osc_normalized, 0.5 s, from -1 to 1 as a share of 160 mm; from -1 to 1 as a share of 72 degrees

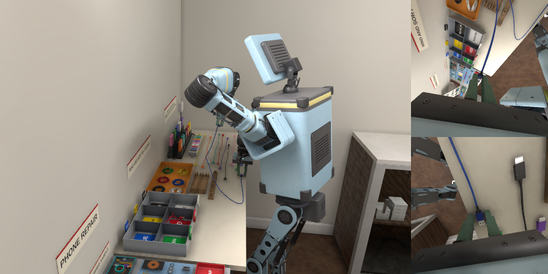R 265 -24 12, 0 0 -100, 88 47 0, 26. L 217 283 400, -12 48 -87, -75 -61 -24, 9. Base. Camera -604 1449 872, 57 -74 -35, -78 -62 3

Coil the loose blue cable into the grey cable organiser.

[0.000, 0.000, 0.000, 0.000, 0.000, 0.000, 1.00, 0.000, 0.000, 0.000, 0.000, 0.000, 0.000, 1.00, 0.000, 0.000, 0.000]
